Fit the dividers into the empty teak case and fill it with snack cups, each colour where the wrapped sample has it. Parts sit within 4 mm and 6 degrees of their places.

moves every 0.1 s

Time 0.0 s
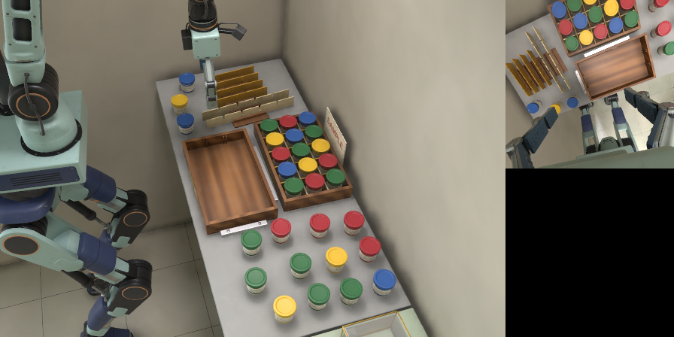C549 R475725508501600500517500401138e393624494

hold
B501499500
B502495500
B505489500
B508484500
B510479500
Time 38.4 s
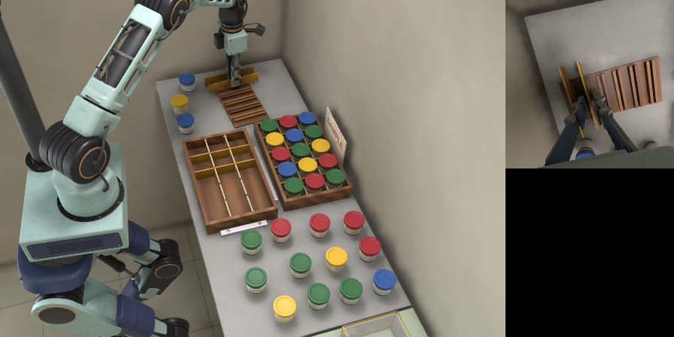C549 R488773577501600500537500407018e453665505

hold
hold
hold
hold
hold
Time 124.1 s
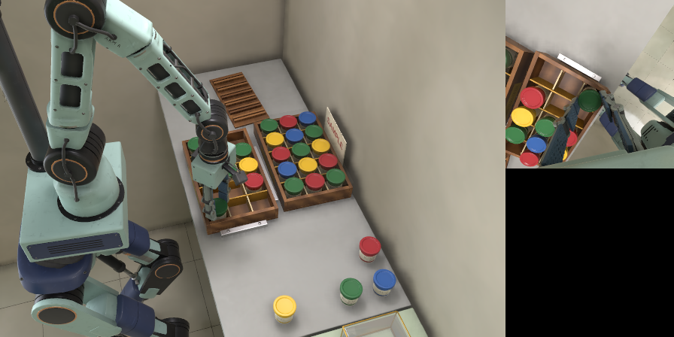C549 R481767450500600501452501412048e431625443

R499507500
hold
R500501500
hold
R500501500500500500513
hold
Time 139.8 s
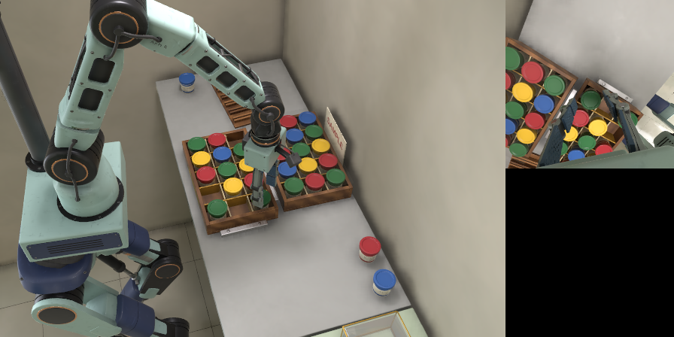C549 R511760455502600500456501410061e447630444

R535491482500488498500
R542497478499486497500e520510486
R544499477499485496500
R545500476500484495500
R544501477500484496500
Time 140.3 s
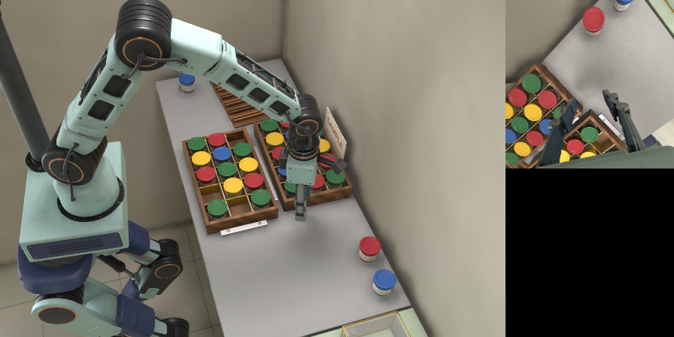C549 R534759443507600501483502401061e457636437

R545500476499484496500
R545500476499484495500
R545500477500484495500
R544501477500484495500
R545502476500484495500
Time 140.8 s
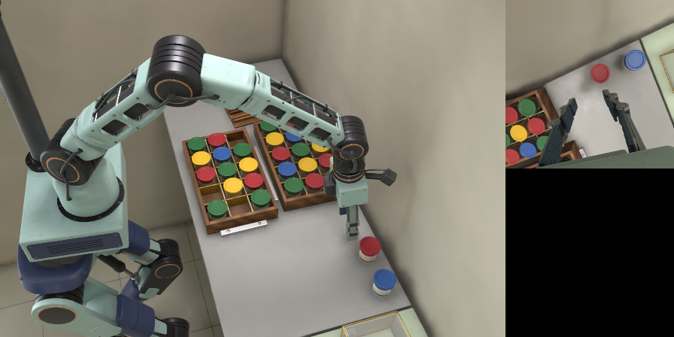C549 R559759429513599503514501401061e470647427

R539505479500487495500
R531509484499490496500
R518509491499494497500
R507504497500497498500
hold
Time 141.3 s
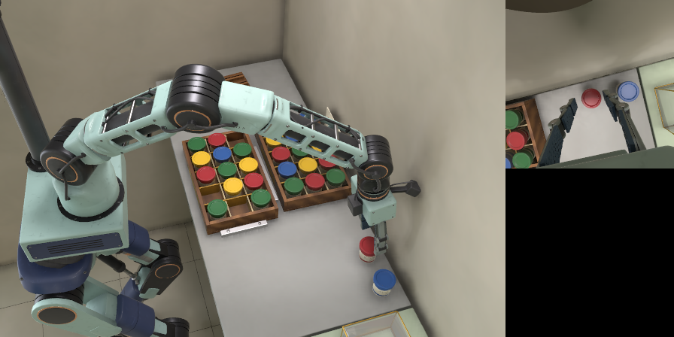C549 R570762423517598505528500404061e478657421

hold
hold
hold
R499509499
R499518498
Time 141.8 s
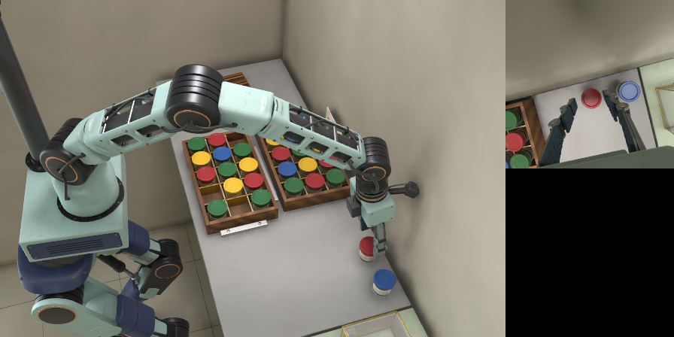C549 R570765423517598505528500404061e478657421

R499520498
R499516499
R500509500
hold
hold
hold
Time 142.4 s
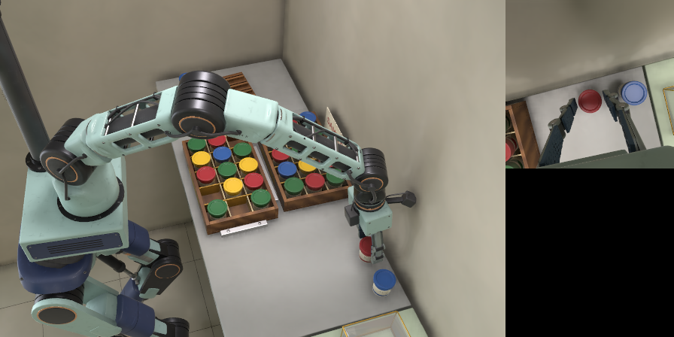C549 R570770423517598505528500404061e480660420

R500500500500500500484
hold
hold
hold
hold
hold
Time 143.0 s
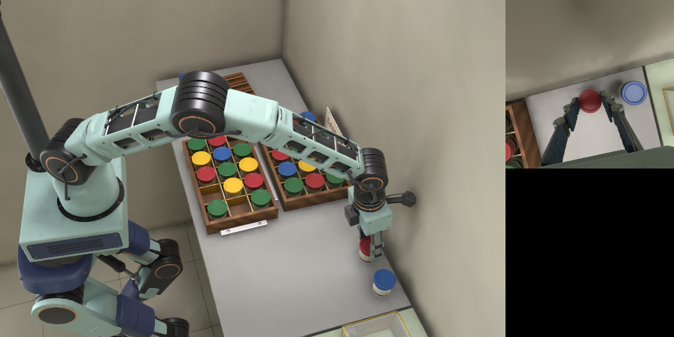C549 R570770423517598505528500404048e480660420

R500490500500500500495
R500474500
R496463501500501500500
R489464504500503501500
R477473509500507501500
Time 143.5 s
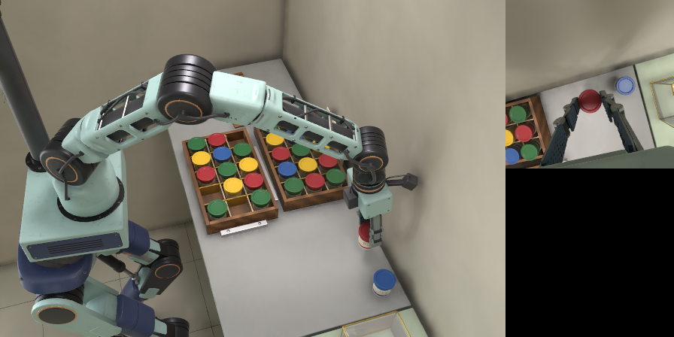C549 R566755424517598504524500403048e474653422

R463487515500511500500
R454496519500514500500
R451500520500514501500
R450501520500514502500
R449500520500515501500
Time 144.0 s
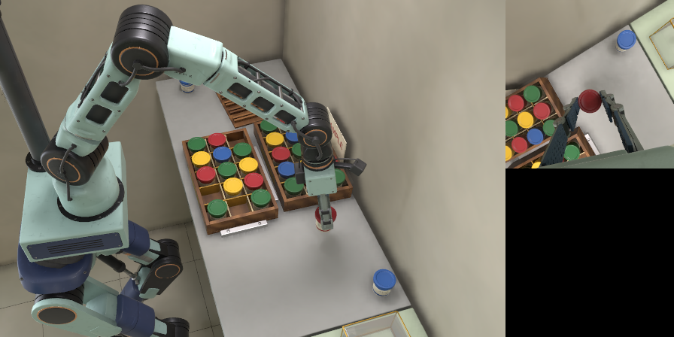C549 R541754435519598500498500400048e457636432

R450500519500515501500
R450500520500514501500
R451500520500514502500
R450500520500515502500
R450501519500515501500
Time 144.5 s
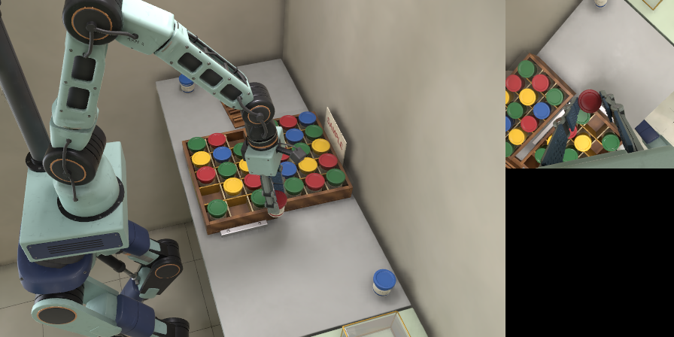C549 R516754445518598495473500404048e438627441

R451501519500514501500
R455500517500513501500
R463500515500511501500
R475500510500508501500
R490500504
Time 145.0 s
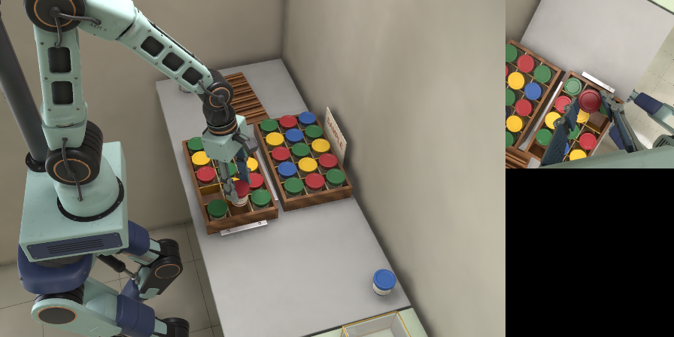C549 R493754454517598491452500412048e422623445

hold
R501501500501500501500
hold
hold
R500511501
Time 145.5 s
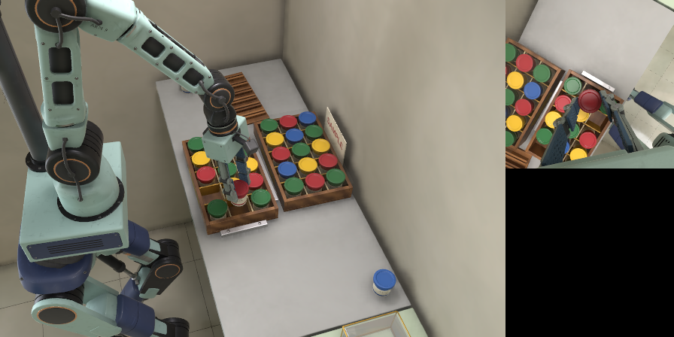C549 R494755454516598492452501413048e422623445

R500522502501500500500
R500526502
R499524500
R499519500
R500513501
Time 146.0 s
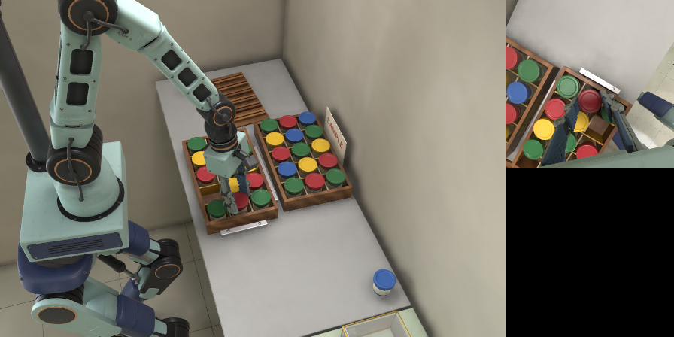C549 R493767454515599493452501413048e434625446

R499507500
hold
hold
R500500500500500501513
hold
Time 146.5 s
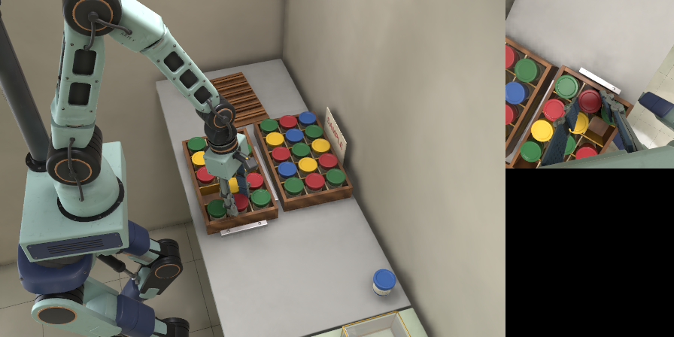C549 R493768454515599493452501412050e436626447

hold
hold
hold
hold
R501493499
R504479497500499500500
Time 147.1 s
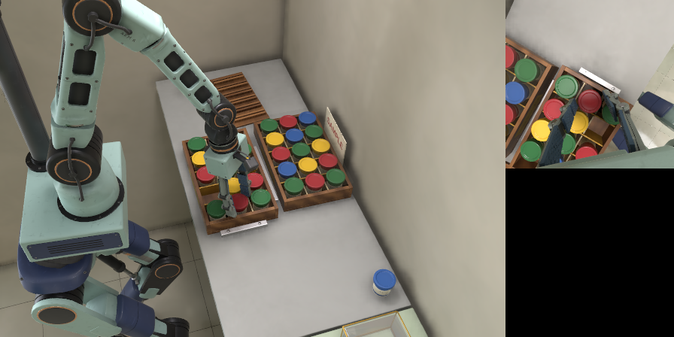C549 R493767454515599493452501412061e435626446

R512474492500497499500
R524481486500493499500
R535491479500490500500
R542497474500489501500e526507486
R543500472499489500500e530510483
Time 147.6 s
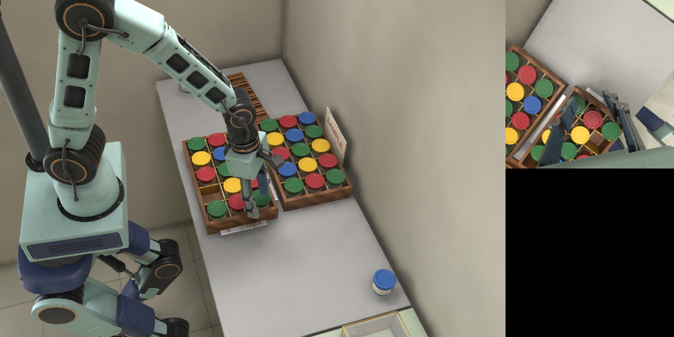C549 R508759445516599495464501407061e436626441

R544501472499488499500
R545500473500487499500
R545500472500487499500
R544500472500488499500
R543500473500488499500
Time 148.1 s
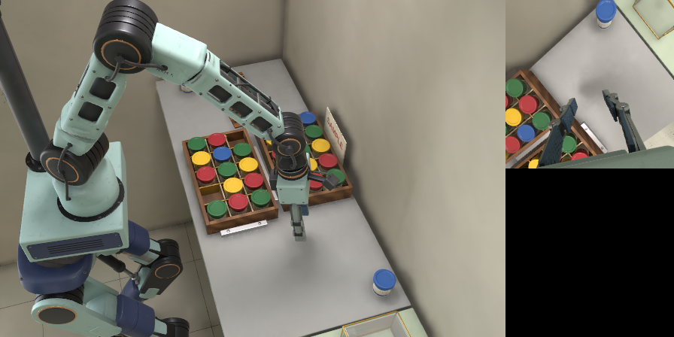C549 R530759430516599498485501401061e453634430

R544500473500488499500
R545500471499488498500
R545500472499488498500
R544500473500488499500
R544501472500488499500
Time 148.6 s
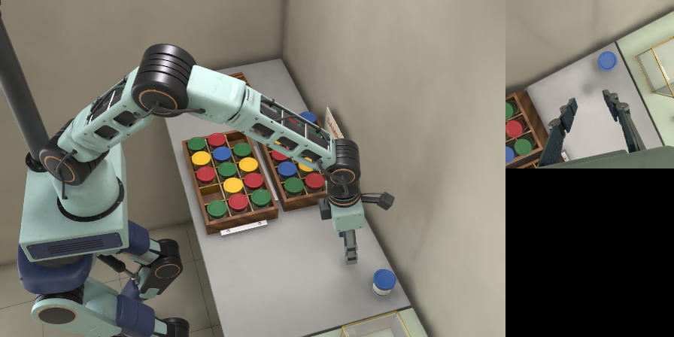C549 R556759413517599502511500401061e468648418

R544502472500488499500
R539505475500490499500
R531509481499492498500
R519509488499495498500
R508504496
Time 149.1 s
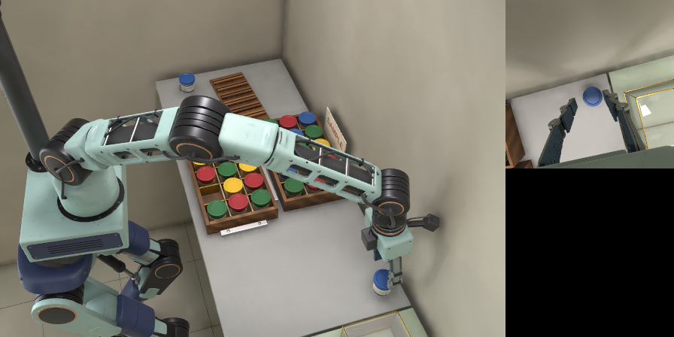C549 R574762401516599505528500404061e480666411

hold
hold
hold
R500508498
R499516497
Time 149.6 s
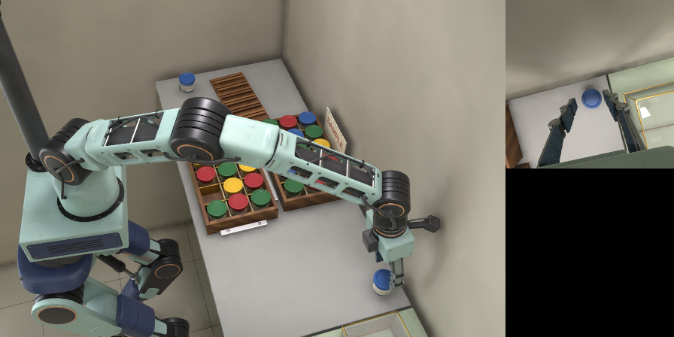C549 R575763401517598505528500404061e480667410

R499519498
R500516499
R500509500
hold
hold
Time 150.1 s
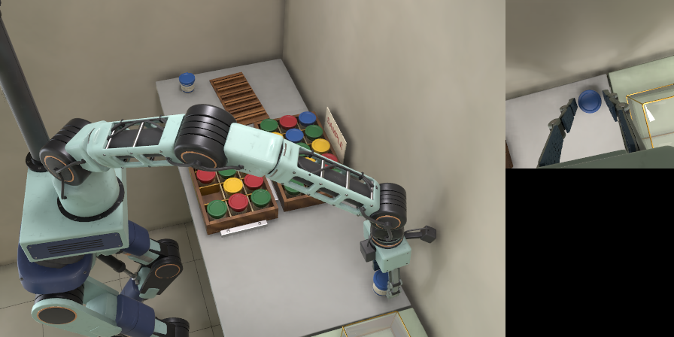C549 R574770400517598505528500404061e482669410

hold
R500500500500500500484
hold
hold
hold
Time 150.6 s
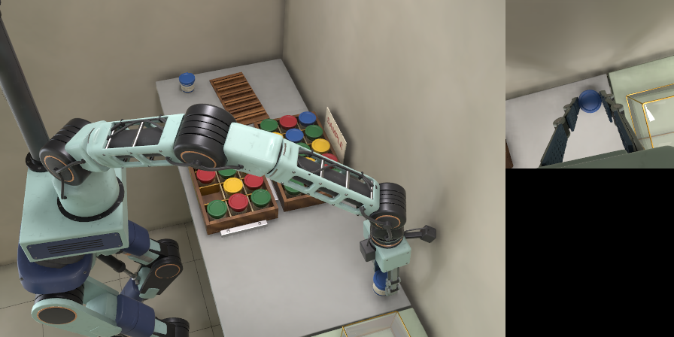C549 R574770400517598505528500404047e482669410

hold
R500501500500500500496e501499503
Re503498509
Re504497513
Re504498515
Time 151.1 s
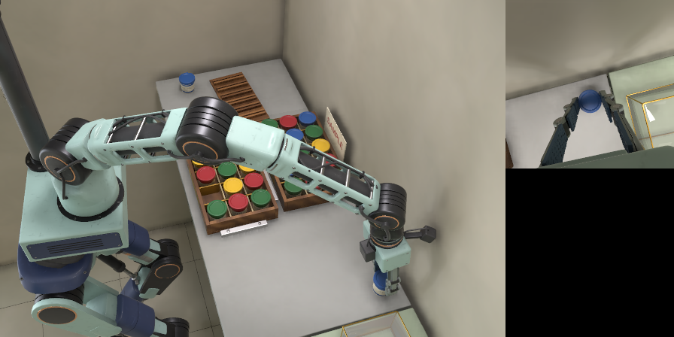C549 R574770400517598505528500404047e482668413

R500491500
R500475500
R496463501500501500500
R490464506500502500500
R480475513500504500500e482470514
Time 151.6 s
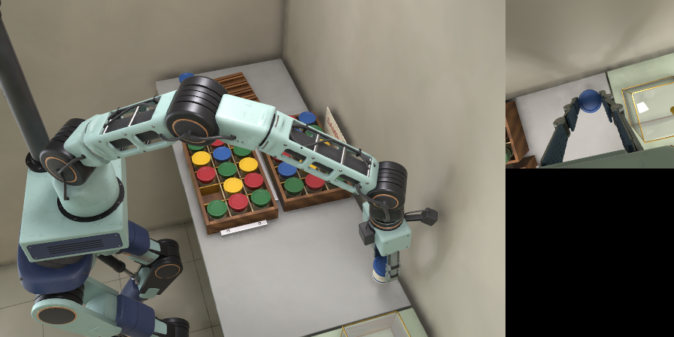C549 R571755402518598504526499403047e479660417

R467487521500508501500e476463519
R458496527500510501500
R455499528500510501500
R454500528500510501500
R455500528500510501500
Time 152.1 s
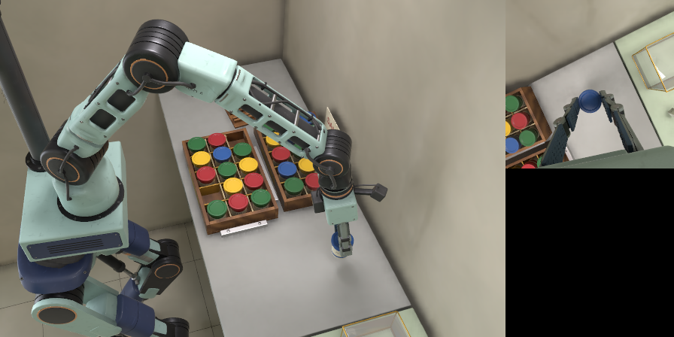C549 R548753417519598501507499400047e463641428

R455500529501510502500
R455500528501510502500
R454500528500510501500
R455500528500510501500
R456500528500510501500
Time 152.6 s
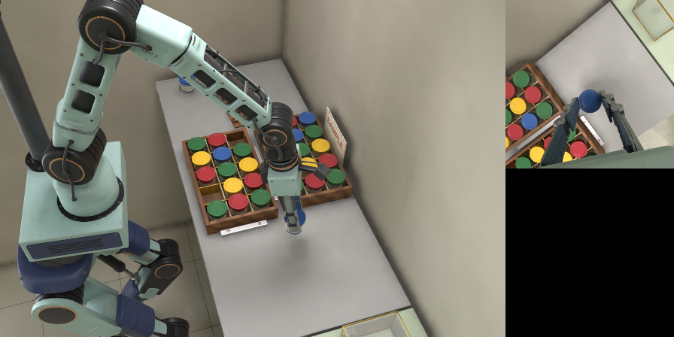C549 R524754433519598498488500401047e445629439

R456501527500510501500
R455500528500510501500
R455500528500510501500
R456500528500510501500
R455500528501510501500
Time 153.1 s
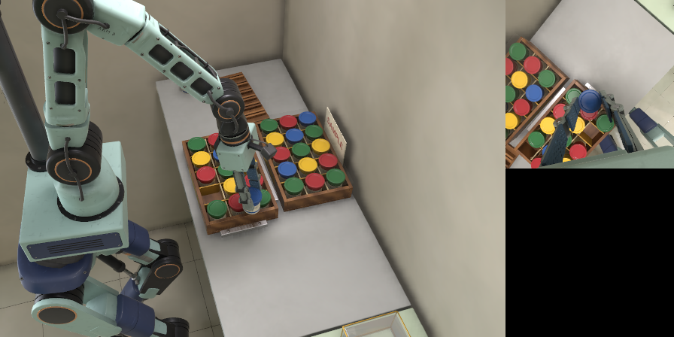C549 R499754449518598494469500405047e426623444

R455500528501510501500
R455500528500510501500
R459500525500509502500
R465501521500508502500
R478501514501505501500
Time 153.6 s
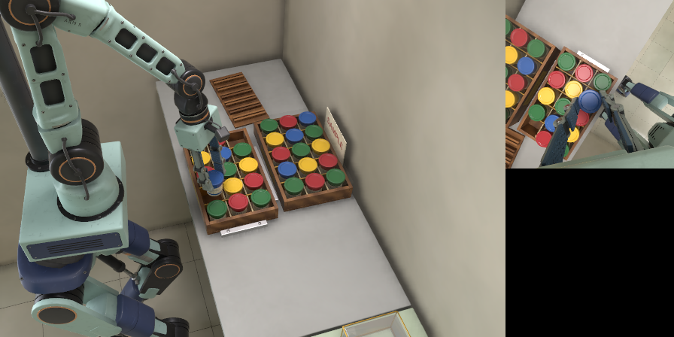C549 R477754463516598491453500412047e411622444

R491500507
R498500502501501501500
hold
hold
R503509500
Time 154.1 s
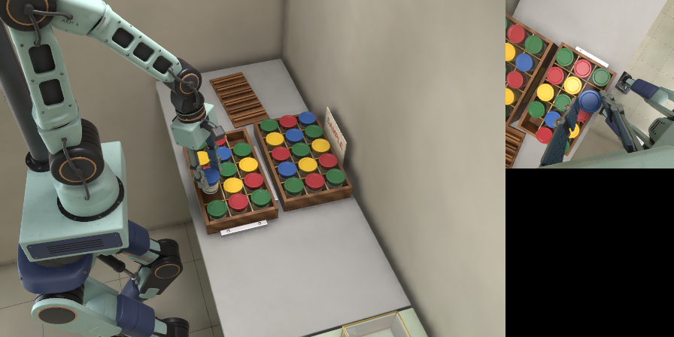C549 R476754464516598492452501412047e410622444

R503511500
hold
hold
hold
hold
hold
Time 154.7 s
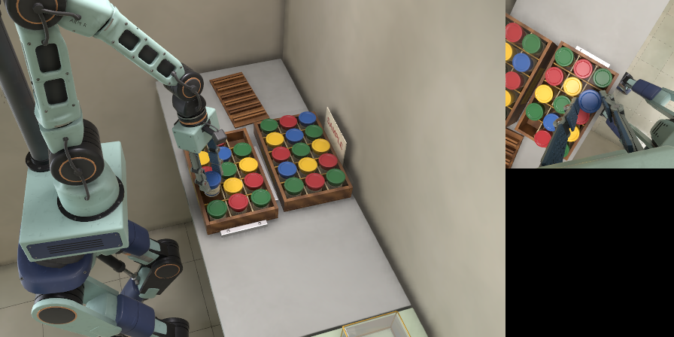C549 R477757464516598492452500412047e413622445

R502500501 B498500500
R505500501 B495500500
R508500501 B492500500
R510499502 B489500500
R512500503 B487500500
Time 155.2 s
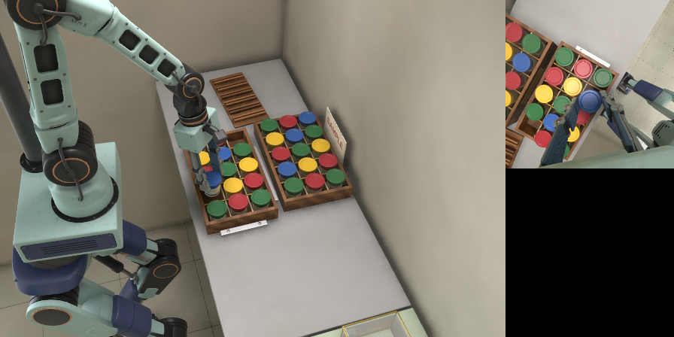C549 R477757464515598492452500412047e413622445

R512500502 B487500500
R512500502 B487500500
R510499502 B489500500
R508500502 B492500501
R506500501 B495500501
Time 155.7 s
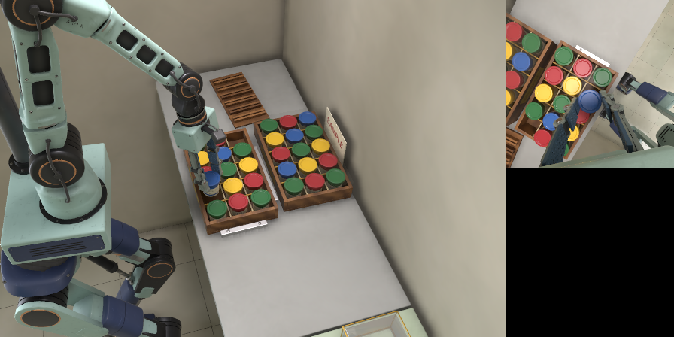C549 R476757464516598492452500412047e412623445

hold
hold
hold
hold
hold
R500514499
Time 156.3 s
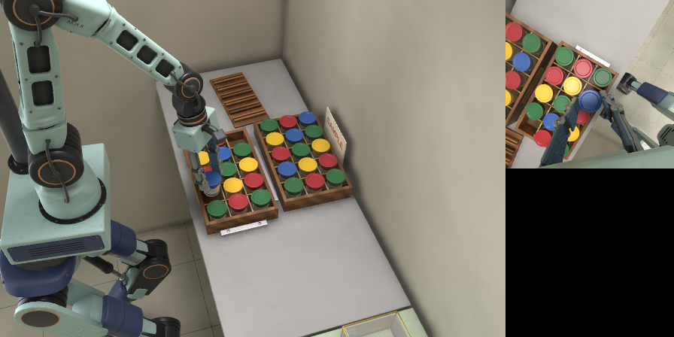C549 R476757464516598492452500412047e412623445

R500528498501500499500
R500529498
R500519499
R500509500
R500503501
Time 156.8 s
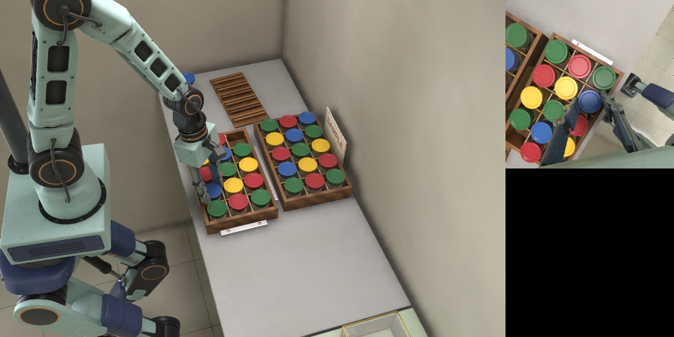C549 R477768463517598492452501412047e422625449

hold
hold
R500502500500500500514
hold
hold
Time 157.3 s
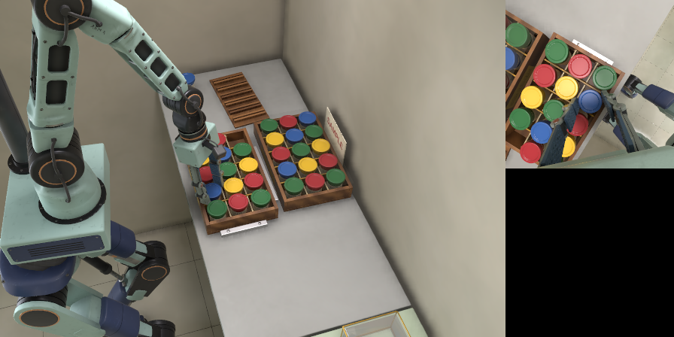C549 R477768463517598492452501412054e422625449

hold
R499492501
R499478504500498501500
R497474515500494501500
R494482530500488501500
